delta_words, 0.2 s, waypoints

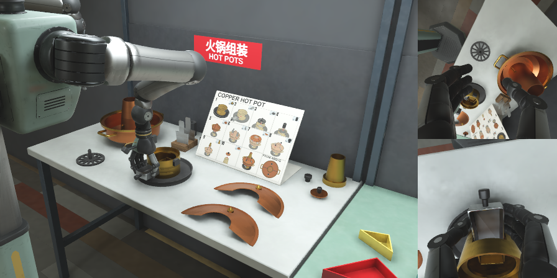R -234 700 1284, 0 100 1, -77 -1 64, 53, tips 0 -36 144, 23 34 146, 0 35 147, -23 35 146. L -506 423 1505, 1 100 0, 15 -1 99, 56, tips 0 38 145, 23 -35 146, 0 -36 147, -23 -36 147. Base. Camera 748, 0 40 92, 100 -1 0

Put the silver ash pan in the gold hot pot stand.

R right 0 tipaway 0 close 12t500499500i500500500m500500500r500500500 L right 0 tipaway 0 close 1t500499500i500500500m500500500r500500500 B500500500
